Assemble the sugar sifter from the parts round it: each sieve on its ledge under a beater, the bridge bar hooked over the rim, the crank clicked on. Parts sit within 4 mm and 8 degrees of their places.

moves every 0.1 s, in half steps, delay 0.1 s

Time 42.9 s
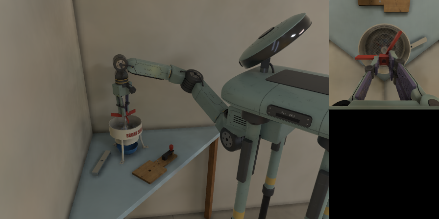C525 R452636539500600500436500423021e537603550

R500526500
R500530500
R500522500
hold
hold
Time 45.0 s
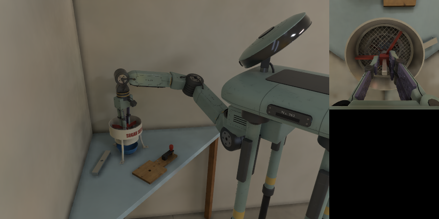C525 R452653539500600500435500424026e539609554

hold
hold
hold
hold
R500484500
R500464500
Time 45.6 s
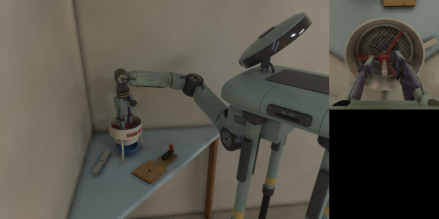C525 R452653539500600500435500424044e539609554

R499434498
R496418495
R471428473500506500500
R446458449500516500500
R432484437502526499500
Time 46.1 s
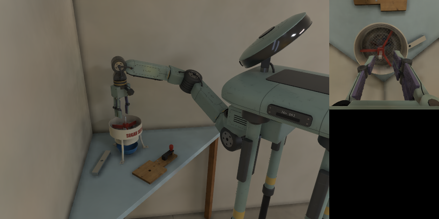C525 R449637535500600499433500426044e536603549

R436494440502534499500
R446500449501536502500
R450502454501538502500
R457508460501538502500
R460514463501538502500
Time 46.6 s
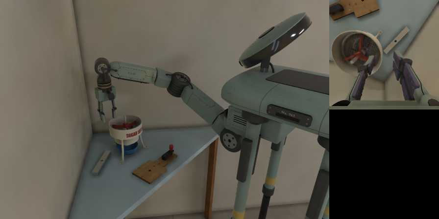C525 R434636521500600500414500449044e520601535

R469530472500538500500
R476544480500536500500
R482554484500538500500
R486554487501536502500
R488560488501536502500
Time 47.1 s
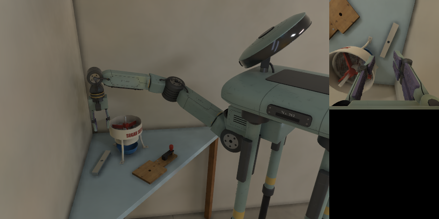C525 R427646515501600500402501482044e513605530

R487564490500536500500
R486576488498536501500
R486586487498534501500
R488590488500526500500
R490582491501514502500
